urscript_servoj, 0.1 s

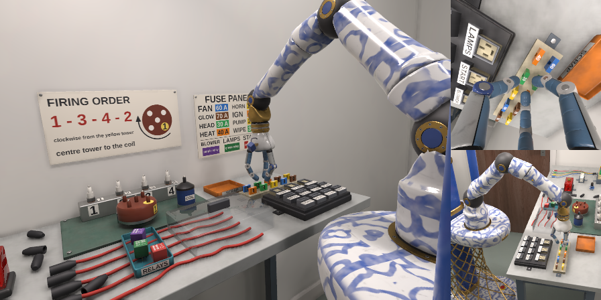R joints -1 38 16 91 -13 53 2, 559 105 65, 0 -1 -100, 94 34 -1, 24, tips 0 -20 146, 17 10 147, -17 9 146. Torso joints 542. Base. Camera -212 417 304, 96 -24 -17, -25 -97 -6
servoj([-0.0226, 0.6695, 0.2709, 1.5817, -0.2228, 0.9275, 0.0273])
rq_move(213)
set_thumb([0.000, -0.020, 0.146])
set_index([0.017, 0.010, 0.147])
set_middle([-0.017, 0.009, 0.146])
set_torso([0.542])
set_base([0.000, 0.000, 0.0000])

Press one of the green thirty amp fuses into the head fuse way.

servoj([-0.0275, 0.6945, 0.2634, 1.5925, -0.2301, 0.8906, 0.0325])
rq_move(212)
set_middle([-0.017, 0.010, 0.147])
